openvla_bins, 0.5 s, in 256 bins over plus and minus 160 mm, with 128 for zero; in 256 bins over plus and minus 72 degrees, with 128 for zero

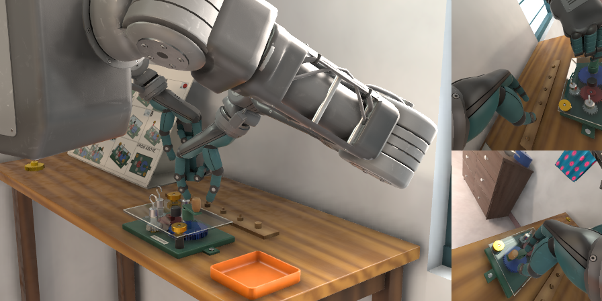R -50 80 1245, 1 97 24, -93 -8 35, 17, tips 15 24 124, 15 70 126, 7 43 74, -10 40 66. L -91 8 1427, 1 97 24, -100 -1 7, 16, tips 15 -25 125, 15 -69 126, 6 -43 74, -10 -40 66. Base. Camera 1278, -1 -97 -24

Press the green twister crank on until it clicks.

128 144 133 128 128 128 46 128 128 128 128 128 128 128 128 128 128 128 128 128 128 128 128 128 128 42 128 128 128 128 128 128 128 128 128 128 128 128 128 128 128
